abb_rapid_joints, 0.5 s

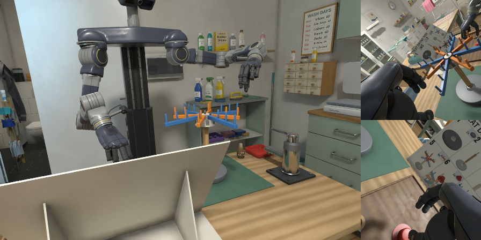R joints 44 18 -51 97 25 -71 -17, 503 -159 106, 2 1 -100, 90 44 2, 40, tips 15 19 124, 24 74 125, 6 75 125, -10 40 66, -21 40 59. L joints 94 84 -86 88 135 -65 -67, 444 376 322, 22 -27 -94, -60 72 -35, 40, tips 15 -19 125, 24 -74 125, 6 -74 125, -10 -40 66, -21 -39 59. Torso joints 711. Base. Camera 1178 -178 402, -92 32 -23, 34 94 -5
T_ROB_R: MoveAbsJ [44.1,18.0,-50.6,97.2,25.2,-71.3,-16.6], vmax, fine, tool0;
T_ROB_R: g_MoveTo 39.9;
T_ROB_R: Set_thumb [15.0,19.5,124.1];
T_ROB_R: Set_index [23.9,74.2,125.1];
T_ROB_R: Set_middle [6.1,74.6,125.0];
T_ROB_R: Set_ring [-10.1,40.3,66.1];
T_ROB_R: Set_little [-21.3,39.5,59.3];
T_ROB_L: MoveAbsJ [93.9,83.8,-85.6,87.6,134.6,-65.3,-67.0], vmax, fine, tool0;
T_ROB_L: g_MoveTo 39.6;
T_ROB_L: Set_thumb [15.2,-19.5,124.5];
T_ROB_L: Set_index [23.9,-74.1,125.3];
T_ROB_L: Set_middle [6.5,-73.9,125.0];
T_ROB_L: Set_ring [-9.8,-40.1,66.2];
T_ROB_L: Set_little [-21.5,-39.4,59.3];
Set_torso [710.9];
Set_base [0.0,0.0,0.0];

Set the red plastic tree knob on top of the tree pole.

T_ROB_R: MoveAbsJ [46.6,14.8,-49.7,90.4,25.0,-65.5,-22.9], vmax, fine, tool0;
T_ROB_R: g_MoveTo 40.2;
T_ROB_R: Set_thumb [14.9,19.6,124.1];
T_ROB_R: Set_middle [6.3,73.9,125.0];
T_ROB_R: Set_ring [-10.2,40.3,65.7];
T_ROB_R: Set_little [-21.0,39.6,59.3];
T_ROB_L: g_MoveTo 39.3;
T_ROB_L: Set_thumb [15.0,-19.5,124.5];
T_ROB_L: Set_index [24.4,-74.3,125.3];
T_ROB_L: Set_middle [5.7,-74.2,125.7];
T_ROB_L: Set_ring [-9.8,-40.4,65.6];
T_ROB_L: Set_little [-21.3,-39.4,59.3];
Set_base [0.1,0.1,0.0];
